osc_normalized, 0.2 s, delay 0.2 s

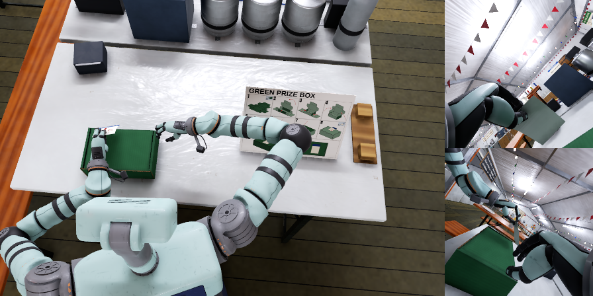R 484 -126 923, 9 51 -85, 49 72 49, 20, tips 12 23 104, 17 55 105, 4 55 105. L 541 64 962, 80 -17 -58, -57 8 -82, 0, tips 13 -36 103, 17 -44 104, 3 -44 104. Base. Camera -107 -122 2111, 38 -14 -91, -32 -95 2

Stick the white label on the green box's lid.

[-0.018, 0.048, -0.010, -0.204, 0.037, 0.023, 0.50, 0.000, 0.000, 0.000, 0.000, 0.000, 0.000, 0.000, 0.000, 0.000, -0.024, -0.027, -0.002, -0.007, 0.002, -0.011, 1.00, 0.000, 0.000, 0.000, 0.000, 0.000, 0.000, 0.000, 0.000, 0.000, 0.000, 0.000, 0.000]
